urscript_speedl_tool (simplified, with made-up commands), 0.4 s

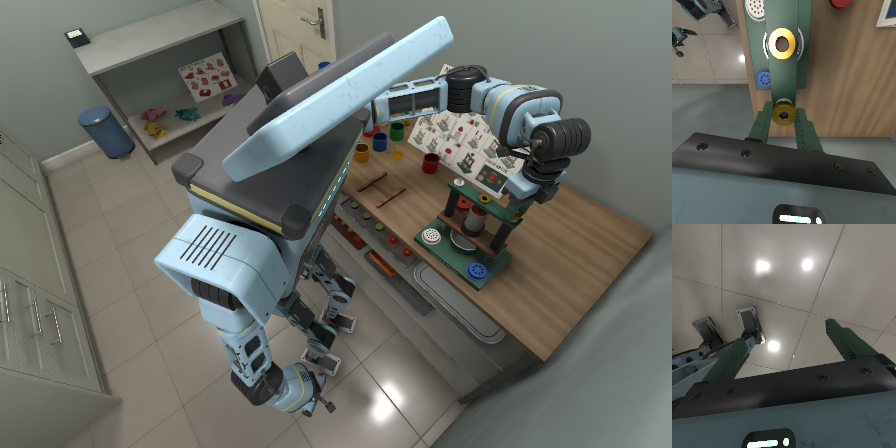R -177 1323 188, 0 100 0, -40 0 -92, 110. L 376 610 468, 0 100 -1, 91 1 42, 31. Base. Camera 1716, -6 80 60, 100 8 0

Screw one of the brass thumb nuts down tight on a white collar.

right: speedl(in_tool([0.000, 0.000, 0.000, 0.00, 0.00, 0.00]), a=5)
right: rq_move(0)
left: speedl(in_tool([0.001, 0.001, 0.000, 0.00, 0.00, -0.74]), a=5)
left: rq_move(149)
set_base([0.000, 0.000, 0.000])
